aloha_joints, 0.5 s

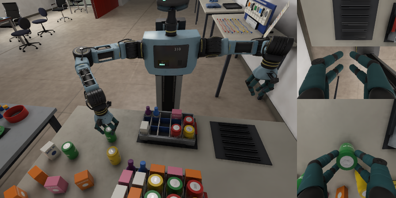R joints 104 63 -113 100 94 -78 -50, 477 -321 85, 0 0 -100, 9 100 0, 35, tips 19 -25 131, 19 27 132, -19 25 132, -19 -24 132. L joints 129 97 -105 123 -80 112 -67, 332 402 230, 0 0 -100, -10 -100 0, 14, tips 18 15 131, 19 -15 131, -19 -16 131, -19 15 131. Torso joints 673. Base. Camera 937 -33 703, -75 -11 -66, -9 99 -6
[2.249, 1.687, -1.833, 2.146, -1.402, 1.956, -1.167, 0.12, 0.018, 0.015, 0.131, 0.019, -0.015, 0.131, -0.019, -0.016, 0.131, -0.019, 0.015, 0.131, 1.814, 1.103, -1.978, 1.743, 1.646, -1.367, -0.870, 0.32, 0.019, -0.025, 0.131, 0.019, 0.027, 0.132, -0.019, 0.025, 0.132, -0.019, -0.024, 0.132, 0.673, 0.000, 0.000, 0.000]

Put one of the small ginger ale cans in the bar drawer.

[2.249, 1.688, -1.833, 2.147, -1.402, 1.957, -1.168, 0.12, 0.018, 0.015, 0.131, 0.019, -0.015, 0.131, -0.019, -0.015, 0.131, -0.019, 0.015, 0.131, 1.830, 1.109, -1.969, 1.750, 1.654, -1.389, -0.871, 0.15, 0.019, -0.007, 0.125, 0.019, -0.001, 0.121, -0.019, -0.002, 0.121, -0.019, 0.002, 0.121, 0.673, 0.000, 0.000, 0.000]
